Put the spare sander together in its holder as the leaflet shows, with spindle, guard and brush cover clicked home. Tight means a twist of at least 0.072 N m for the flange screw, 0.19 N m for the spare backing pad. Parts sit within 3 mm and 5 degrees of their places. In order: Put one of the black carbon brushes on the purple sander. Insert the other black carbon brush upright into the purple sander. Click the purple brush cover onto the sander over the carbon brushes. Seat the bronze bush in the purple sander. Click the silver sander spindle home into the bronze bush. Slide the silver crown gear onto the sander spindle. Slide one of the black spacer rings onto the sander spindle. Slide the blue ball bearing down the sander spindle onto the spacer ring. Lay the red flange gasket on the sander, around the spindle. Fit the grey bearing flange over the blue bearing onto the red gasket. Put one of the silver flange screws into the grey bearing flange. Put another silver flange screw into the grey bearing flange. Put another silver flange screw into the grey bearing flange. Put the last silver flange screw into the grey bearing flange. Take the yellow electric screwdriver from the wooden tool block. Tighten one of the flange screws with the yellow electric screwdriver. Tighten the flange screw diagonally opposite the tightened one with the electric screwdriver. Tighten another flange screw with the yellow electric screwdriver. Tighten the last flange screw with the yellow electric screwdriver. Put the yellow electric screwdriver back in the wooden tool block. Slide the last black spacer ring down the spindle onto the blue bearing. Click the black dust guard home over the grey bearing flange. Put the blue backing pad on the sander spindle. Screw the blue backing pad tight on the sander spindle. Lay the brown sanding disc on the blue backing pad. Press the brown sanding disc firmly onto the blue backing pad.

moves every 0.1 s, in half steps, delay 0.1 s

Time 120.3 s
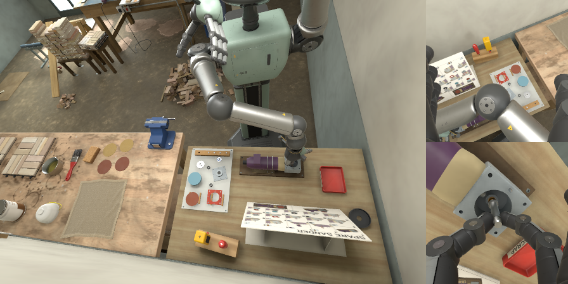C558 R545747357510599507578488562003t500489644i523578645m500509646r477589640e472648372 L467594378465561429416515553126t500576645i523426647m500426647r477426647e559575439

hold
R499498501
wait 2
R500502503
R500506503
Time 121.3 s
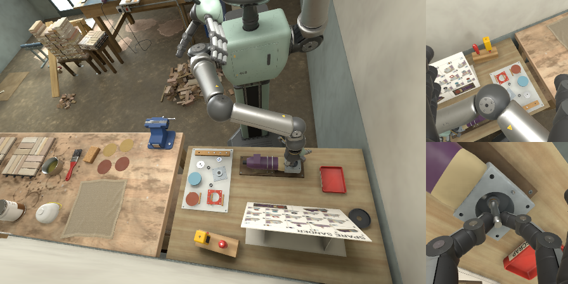C558 R545749357510599507578488562003t500489644i523578645m500509646r477589640e472650372 L467594378465561429416515553126t500576645i523426647m500426647r477426647e559575439

R498512504
R498514504t500523488
hold
hold
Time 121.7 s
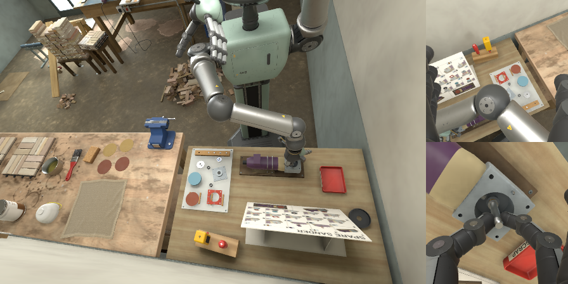C558 R545750357510599507578488562003t500489644i523578645m500510646r477589640e472650372 L467594378465561429417515553126t500576645i523426647m500426647r477426647e559575438

R498512504
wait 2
R498506504
R498502504
R498498504
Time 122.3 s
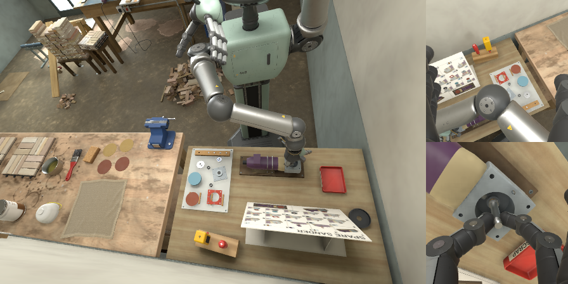C558 R545750357510599507577488562003t500489644i523578645m500509646r477589640e472650372 L467594378465561429416515553126t500576645i523426647m500426647r477426647e559575438

R498494504
R498494504
R498494504
hold
hold
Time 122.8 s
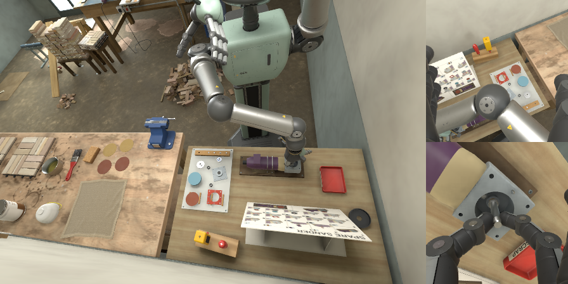C558 R545749357510599507578488562003t500488644i523578645m500509646r477589640e472650372 L467594377465561429416514553126t500576645i523426647m500426647r477426647e559575439

Rt500516492i500501499m500466478r500501499
Rt500502502i500508496m500486495r500504497
Rt500470508i500514492m500521505r500507495
Rt500447504i500522486m500551505r500509493
Rt500442498i500518487m500561500r500509493
Rt500462496i500513490r500507494
